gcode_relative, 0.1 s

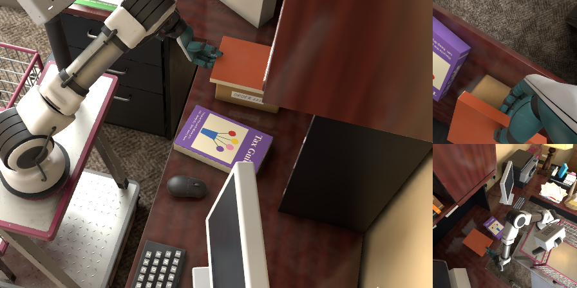R 636 400 864, 99 -10 0, 0 0 -100, 25, tips 15 25 125, 21 68 125, 4 62 125, -13 61 122. Camera 808 -644 2157, -7 50 -86, 97 24 6

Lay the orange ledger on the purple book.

G91 G1 X0.0 Y0.0 Z0.0 A0.0 B0.0 C0.0 S20.4
M100 (thumb) 1.0 6.7 -1.1
M100 (index) 0.0 -1.8 0.1
M100 (middle) 0.0 2.4 0.1
M100 (ring) -0.1 -3.4 0.0
